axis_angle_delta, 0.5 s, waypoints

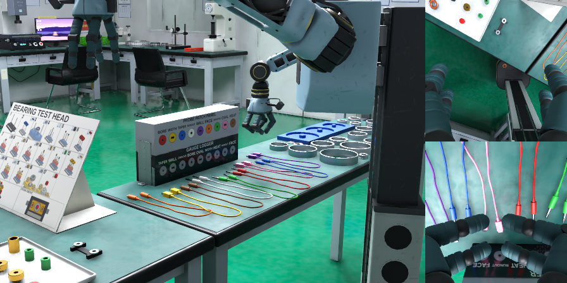R 270 -524 124, -1 1 -100, 46 89 0, 12, tips 19 -14 108, 19 14 108, -19 14 108, -19 -13 108. L 522 226 442, 0 0 -100, 0 -100 0, 112, tips 19 66 131, 19 -66 131, -19 -66 131, -19 66 131. Base. Camera 69 1251 538, 19 -95 -24, -98 -20 0

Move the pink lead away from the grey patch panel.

right position: -0.1 -1.3 -6.3; rotation: -0.34 -0.11 0.93 1.4; gripper: 1.2; thumb: 0.0 0.0 0.1; index: 0.0 0.0 0.1; middle: 0.0 0.0 0.1; ring: 0.0 0.0 0.1
left position: 0.0 0.0 0.0
base: 0.0 0.0 0.0
